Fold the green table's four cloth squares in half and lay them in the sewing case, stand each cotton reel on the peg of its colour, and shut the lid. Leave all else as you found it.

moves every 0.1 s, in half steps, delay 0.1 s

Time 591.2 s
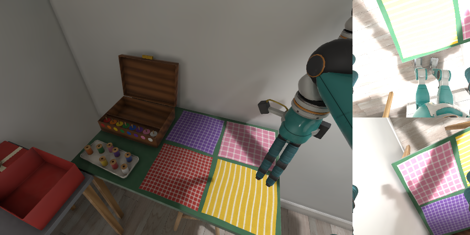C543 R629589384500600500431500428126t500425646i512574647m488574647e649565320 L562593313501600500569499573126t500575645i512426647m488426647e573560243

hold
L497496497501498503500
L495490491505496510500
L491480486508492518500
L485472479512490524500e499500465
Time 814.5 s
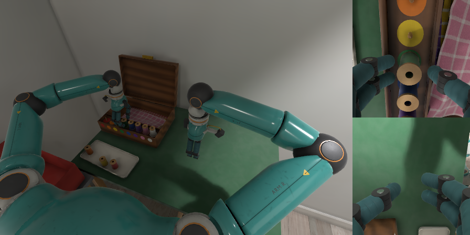C543 R518631348500600500462500407024t500479646i512520646m488520647e580585309 L434652411500600500538500593039t500529645i512472646m488473647e369598375

L500462500
L500474500
L500490500
hold
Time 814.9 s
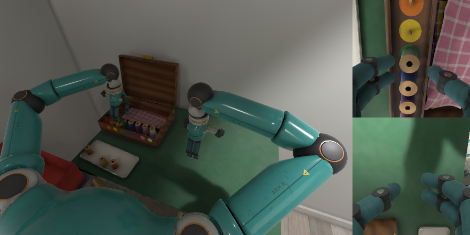C543 R518631348500600500462500407024t500479646i512520646m488520647e580585309 L434645411500600500538500593039t500529645i512472646m488473647e370595374

hold
L497500486
L490498470
L483498455
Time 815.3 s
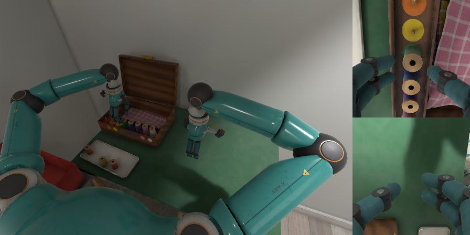C543 R519631348500600500462500407024t500479646i512520646m488520647e580585309 L433645409500600500538500592039t500529645i512472646m488473647e369595374

L480498443
L478496436498498499500
L478496436
L477500437
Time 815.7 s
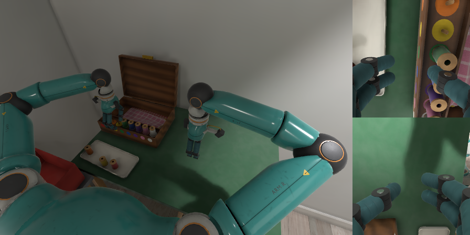C543 R518631348500600500462500407024t500479646i512520646m488520647e580585309 L429644397500600500537500593039t500529645i512472646m488473647e361594370

L477504437500500500500
L479508438e465492474
L480514436e468490472
L480516436
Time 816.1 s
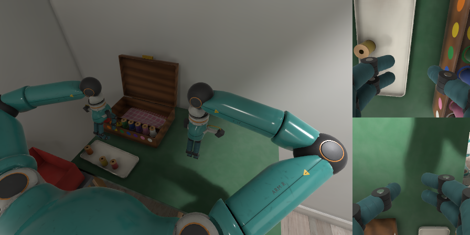C543 R518631348500600500462500407024t500479646i512520646m488520647e580585309 L424646383500600501537499593039t500529645i512472646m488473647e353593365

L481516439
L481516439
L481516439
L483512450
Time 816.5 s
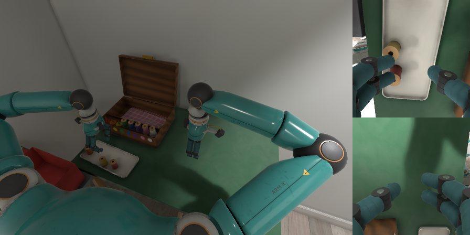C543 R518631348500600500462500407024t500479646i512520646m488520647e580585309 L420649369500600500537500593039t500529645i512472646m488473647e347592359

L488508465
L494504483
hold
hold
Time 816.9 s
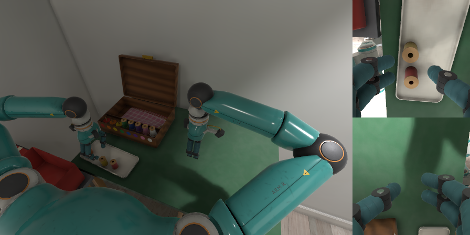C543 R518631348500600500462500407024t500479646i512520646m488520647e580585309 L418651363500600500537500593039t500529645i512472646m488473647e343592356

hold
L502506501
L500514500
L500522500
L500528500
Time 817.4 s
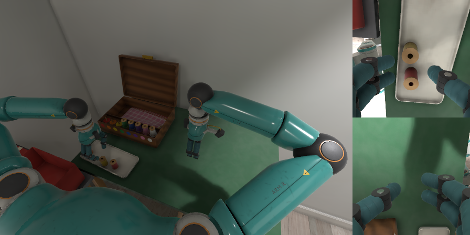C543 R518631348500600500462500407024t500479646i512520646m488520647e580585309 L418653363500600500537500593039t500529645i512472646m488473647e343593356

L500530500
L500530500
L499530502500502500500
L499530502
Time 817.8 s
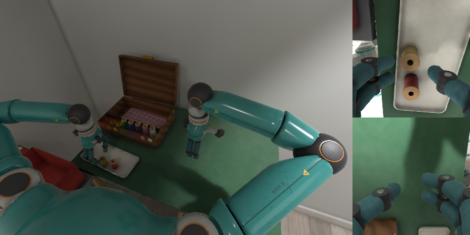C543 R518631348500600500462500407024t500479646i512520646m488520647e580585309 L418660363500600500538500593039t500529645i512472646m488473647e344595357

L500530500
L500528500
L502522501e503502503
L500516500
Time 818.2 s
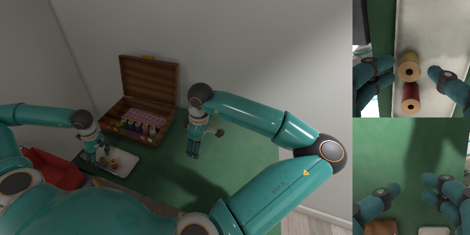C543 R518631348500600500462500407024t500479646i512520646m488520647e580585309 L418665363500600500538500593039t500529645i512472646m488473647e344597358

L500508500
hold
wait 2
Lt500495500i500505500m500505500
hold
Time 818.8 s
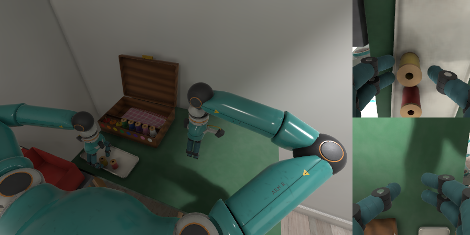C543 R518631348500600500462500407024t500479646i512520646m488520647e580585309 L418667363500600500538500593039t500529645i512472646m488473647e344597358

Lt500495500m500505500
Lt500495500i500505500m500505500
Lt500495500i500505500m500505500
Lt500495500m500505500
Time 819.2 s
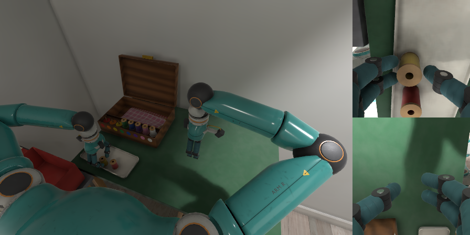C543 R518631348500600500462500407024t500479646i512520646m488520647e580585309 L418667363500600500538500593028t500523645i512478646m488478647e344597358

Lt500495500i500505500m500505500
Lt500500501i500500501m500505500
Lt500498499i500501499m500502499
Lt500493497i500505498m500505498
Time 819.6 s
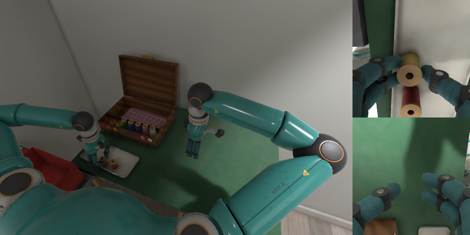C543 R518631348500600500462500407024t500479646i512520646m488520647e580585309 L418667363500600500538500593021t500519646i512481647m488483647e344597358

Lt500487495i500509497m500507497
Lt500490497i500507498m500506498
Lt500491497
Lm500507498
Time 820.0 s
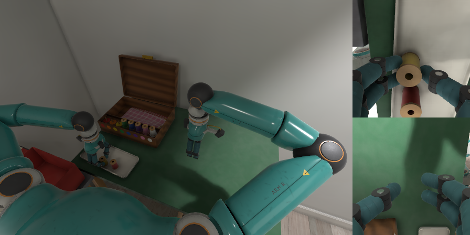C543 R518631348500600500462500407024t500479646i512520646m488520647e580585309 L418667363500600500538500593018t500518645i512481646m488483646e344597358

Li500507498
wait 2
Lt500491497i500508498
Lt500490496m500508497
hold
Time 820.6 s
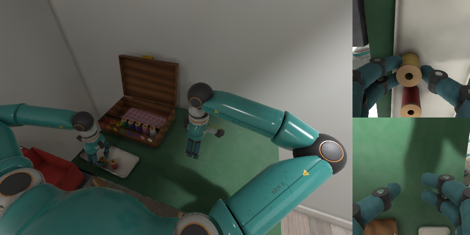C543 R518631348500600500462500407024t500479646i512520646m488520647e580585309 L418667363500600500538500593018t500518645i512481646m488483647e344597358

Li500508497
L500494500i500509497
L500482500
L500466500t500489496
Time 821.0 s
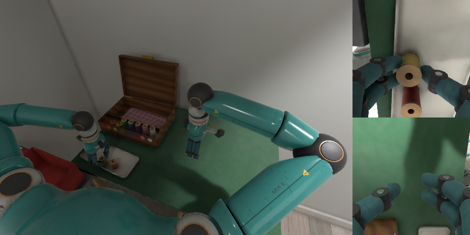C543 R518631348500600500462500407024t500479646i512520646m488520647e580585309 L418666363500600500538500593018t500518645i512482646m488483646e344597358

L500454500m500508497
L499446504
L500444511m500509497
L501448520i500510497
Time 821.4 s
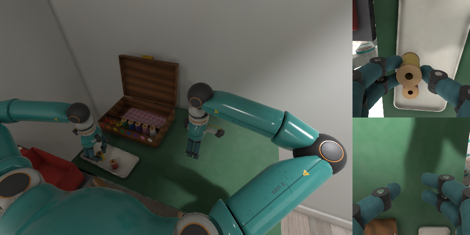C543 R518631348500600500462500407024t500479646i512520646m488520647e580585309 L418654364500600500538500593018t500518645i512482646m488483646e343593356

L500454528t500488496
L501464537
L503478548
L504488555
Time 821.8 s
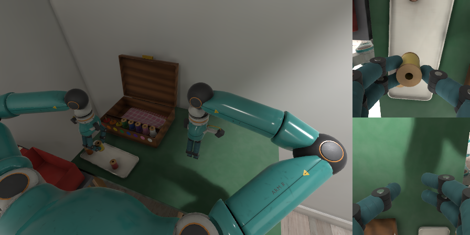C543 R518631348500600500462500407024t500479646i512520646m488520647e580585309 L418647370500600500538500593018t500517645i512482646m488483646e344592357

L503492557e516498515
L503492557e519498516
L503492557e521498517
L503494557
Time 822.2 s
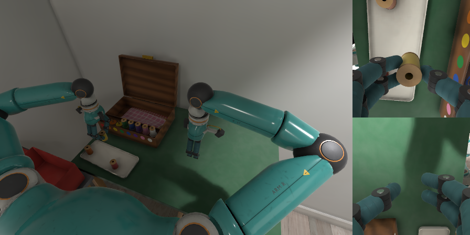C543 R518631348500600500462500407024t500479646i512520646m488520647e580585309 L419645383500600499538500593018t500517645i512482646m488483646e348592360

L503492557
L503492557
L504492555
L507494554
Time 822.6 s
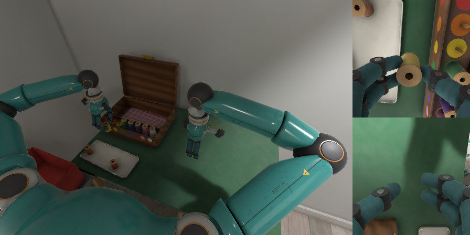C543 R518631348500600500462500407024t500479646i512520646m488520647e580585309 L419643395500600500538500593018t500517645i512482646m488483646e352593364

L510500556
L515504555
L517506554
L515506549
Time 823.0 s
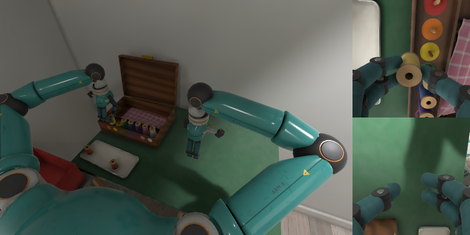C543 R518631348500600500462500407024t500479646i512520646m488520647e580585309 L422643407500600500538500593018t500517645i512482646m488483646e358594368

L511504539
L506502524
hold
hold
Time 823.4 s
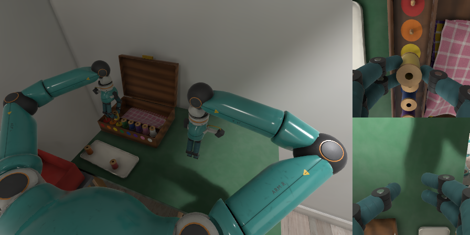C543 R518631348500600500462500407024t500479646i512520646m488520647e580585309 L424644415500600500538500593018t500517645i512482646m488483646e364595372

hold
L500502500
L502506501500498500500
L503510499
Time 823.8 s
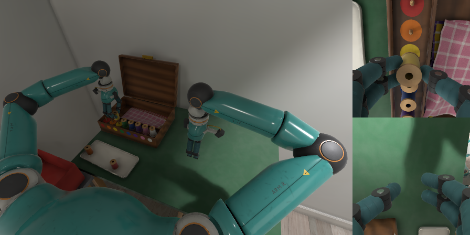C543 R518631348500600500462500407024t500479646i512520646m488520647e580585309 L424644415500600500538500593018t500517645i512482646m488483646e364596372

L501512498
L500512500
L500512500
L500512500
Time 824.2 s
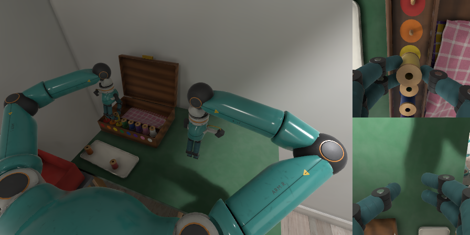C543 R518631348500600500462500407024t500479646i512520646m488520647e580585309 L424647414500600500537500593018t500517645i512482646m488483646e364596372

L500512500
L500512500
L500512500
L500510500
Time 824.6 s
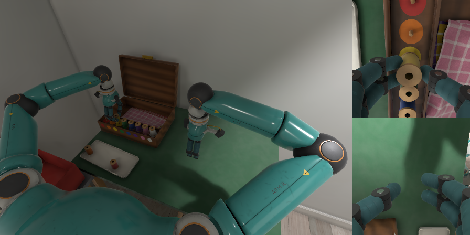C543 R518631348500600500462500407024t500479646i512520646m488520647e580585309 L424650414500600500537500593018t500517645i512482646m488483646e364598372

L500510500
L500512500
L500512500
L500510500
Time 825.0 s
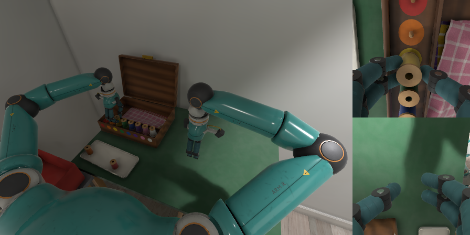C543 R518631348500600500462500407024t500479646i512520646m488520647e580585309 L424652414500600500537500593018t500517645i512482646m488483646e363599372

L500508500e502498501
L500508500e502498501
L500506500e500500500
L500506500e498502499
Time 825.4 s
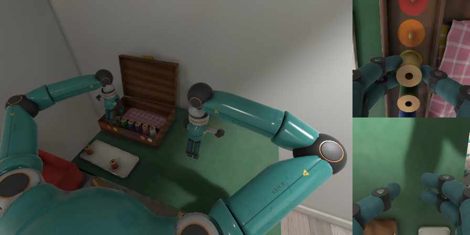C543 R518631348500600500462500407024t500479646i512520646m488520647e580585309 L424654414500600500537500593018t500517645i512482646m488483646e363599372

L500506500e498502499
L500500500
hold
hold
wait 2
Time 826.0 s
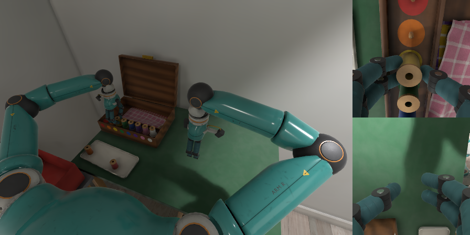C543 R518631348500600500462500407024t500479646i512520646m488520647e580585309 L424654414500600500537500593019t500518645i512481646m488483646e363599372

hold
Lt500491496i500507497m500506498
Lt500497499i500502499m500502499
Lt500501500i500499500m500499500
Lt500502500i500498500m500498500
Lt500503500i500497500m500497500
Lt500505500i500496500m500495500
Lt500509500i500491500m500491500
Li500494500
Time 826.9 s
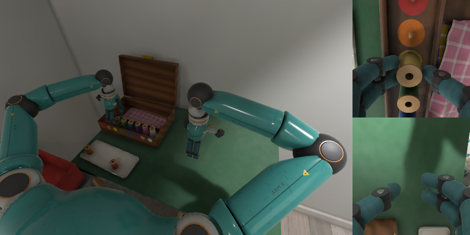C543 R518631348500600500462500407024t500479646i512520646m488520647e580585309 L424654414500600500537500593030t500524646i512476646m488477646e363599372

hold
hold
hold
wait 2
L500496500
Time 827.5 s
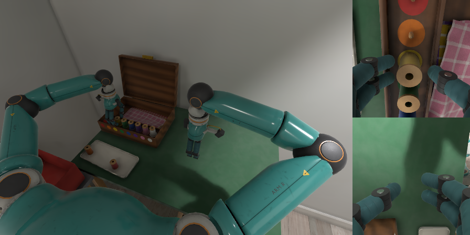C543 R518631348500600500462500407024t500479646i512520646m488520647e580585309 L424654414500600500537500593040t500529646i512472646m488472647e363599372

L500492500
L500484500
L500474500
L500464500
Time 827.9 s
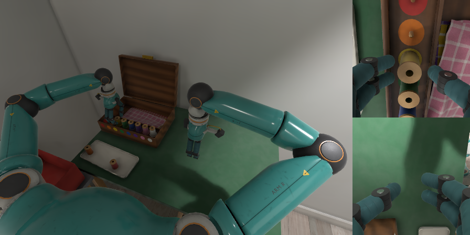C543 R518631348500600500462500407024t500479646i512520646m488520647e580585309 L424651414500600500537500593040t500529646i512472646m488472646e363598372

L500462500
L500476500
hold
hold
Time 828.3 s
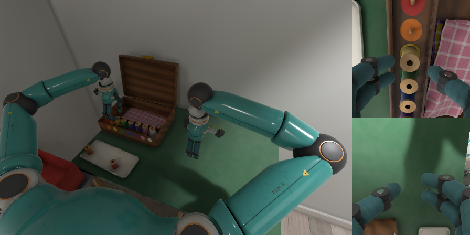C543 R518631348500600500462500407024t500479646i512520646m488520647e580585309 L424645414500600500537500593040t500529646i512472646m488472646e364596372

hold
L499500497
L492500488
L480500475
L469498458
L463496447
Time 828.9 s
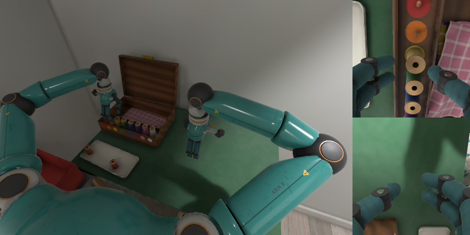C543 R519631348500600500462500407024t500479646i512520646m488520647e580585309 L422645412500600500537500593040t500529646i512472646m488472646e361596370

L459496441
L457498440500502500500
L455504444
L455512446
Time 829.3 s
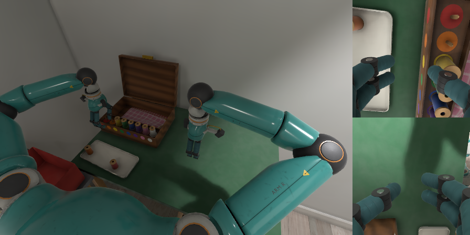C543 R518631348500600500462500407024t500479646i512520646m488520647e580585309 L412645398500600501538499593040t500529646i512472646m488472646e347594360

L454516448
L451518449
L451518449
L455518450
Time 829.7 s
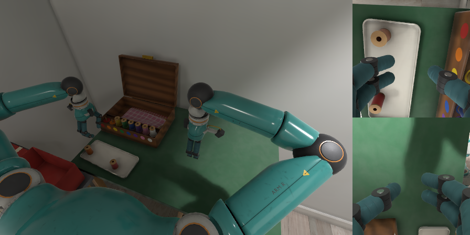C543 R518631348500600500462500407024t500479646i512520646m488520647e580585309 L403648388500600501538499593040t500529646i512472646m488472646e339594351

L464514460
L472510472
L486504486
L495502496
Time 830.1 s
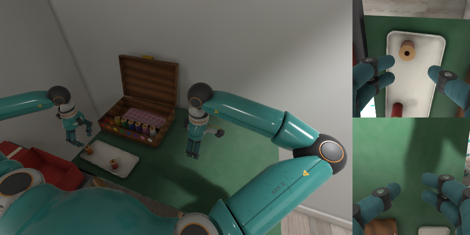C543 R518631348500600500462500407024t500479646i512520646m488520647e580585309 L395651379500600501538499593040t500529646i512472646m488472646e332592340

hold
hold
L500508500
L500516500
L499526502
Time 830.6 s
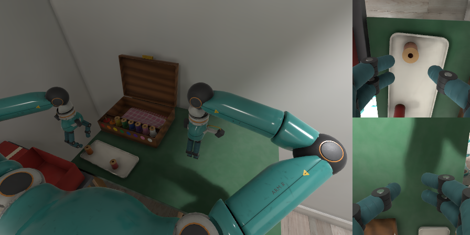C543 R518631348500600500462500407024t500479646i512520646m488520647e580585309 L395651379500600500538500593040t500529646i512472646m488472646e331592339

L501534503
L499536502
L500536500
L500536500
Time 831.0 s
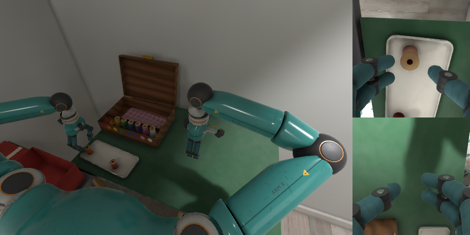C543 R518631348500600500462500407024t500479646i512520646m488520647e580585309 L395658379500600500538500593040t500529646i512472646m488472646e331593340

L500536500
L500528500500498500500
L500520500
L500510500500500500500
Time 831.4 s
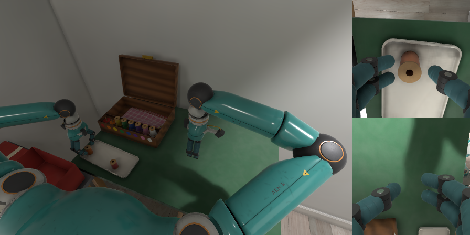C543 R518631348500600500462500407024t500479646i512520646m488520647e580585309 L394665379500600500537500593040t500529646i512472646m488472646e331595341

L500504500
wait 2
Lt500496500i500504500m500504500
Lt500495500i500505500m500505500
Lt500495500
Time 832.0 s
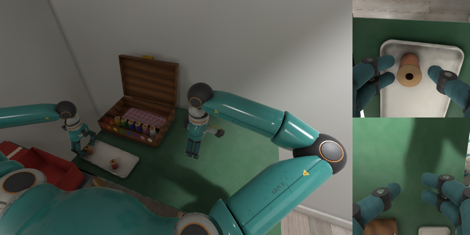C543 R518631348500600500462500407024t500479646i512520646m488520647e580585309 L394667379500600500538500593039t500528646i512473646m488473646e332595341

Lt500495500i500505500m500505500
Lt500495500i500505500m500505500
Lt500495500i500505500m500505500
Lt500495500i500505500m500505500
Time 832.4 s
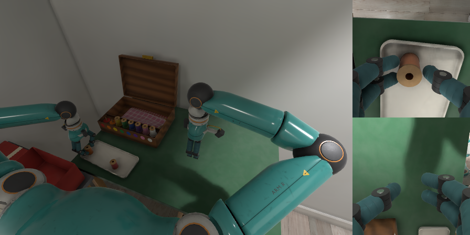C543 R518631348500600500462500407024t500479646i512520646m488520647e580585309 L394667379500600500537500593026t500522645i512479646m488479646e332595341

Lt500495500i500505500m500505500
Lt500499500i500501500m500501500
Lt500494497i500504498m500504498
Lt500489495i500507497m500507497
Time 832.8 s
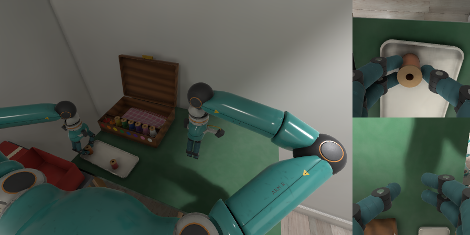C543 R518631348500600500462500407024t500479646i512520646m488520647e580585309 L394667379500600500538500593020t500519646i512482647m488482647e332595341

Lt500487494i500509496m500510496
Li500509497
Lt500488496
Li500509497m500510497
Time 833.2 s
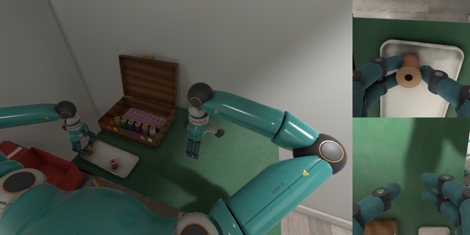C543 R518631348500600500462500407024t500479646i512520646m488520647e580585309 L394667379500600500537500593018t500517645i512483646m488482646e332595341

hold
hold
hold
L500488500
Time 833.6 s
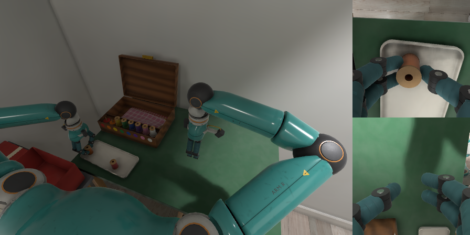C543 R518631348500600500462500407024t500479646i512520646m488520647e580585309 L394667379500600500537500593018t500517645i512483646m488482646e332595341

L500474500
L500458500
L500448500
L502444505
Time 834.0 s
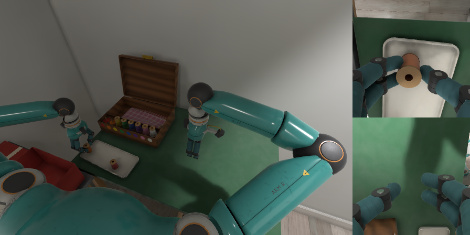C543 R518631348500600500462500407024t500479646i512520646m488520647e580585309 L394660379500600500537500593018t500517645i512483646m488482646e331594340

L506448511
L510450519
L514456525e517492524
L520470536
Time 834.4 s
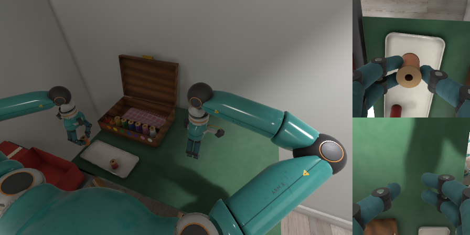C543 R518631348500600500462500407024t500479646i512520646m488520647e580585309 L396650381500600500537500593018t500517645i512483646m488482646e332593342

L526482544
L528490550
L528490550
L526490549500500500500
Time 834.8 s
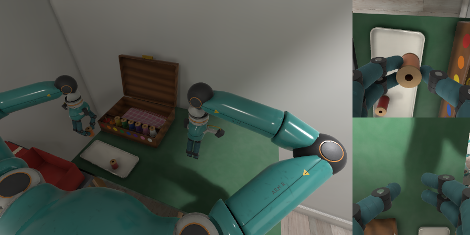C543 R518631348500600500462500407024t500479646i512520646m488520647e580585309 L401645390500600500538500593018t500517645i512483646m488482646e338593350

L526490549
L527490547
L529492548e536498534
L525496551
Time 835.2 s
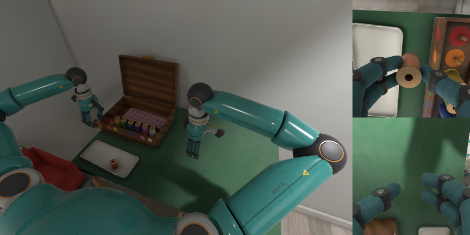C543 R518631348500600500462500407024t500479646i512520646m488520647e580585309 L407643401500600499538501593018t500517645i512483646m488482646e346594359

L523502552
L523506552
L522508549
L519506540
